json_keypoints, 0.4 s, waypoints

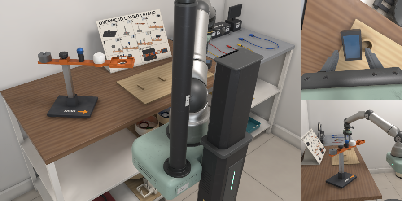R 465 -524 111, -1 3 -100, -53 84 4, 64. Base. Camera -552 616 809, 66 -50 -56, -61 -79 -1
{"arm": {"points": [466.3, -527.8, 231.3, 487.1, -559.0, 109.9, 442.4, -488.4, 112.9]}, "base": [0.0, 0.0, 0.000]}

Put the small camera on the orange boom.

{"arm": {"points": [464.2, -527.6, 180.4, 488.6, -560.9, 58.4, 437.4, -482.7, 62.7]}, "base": [0.0, 0.2, 0.000]}
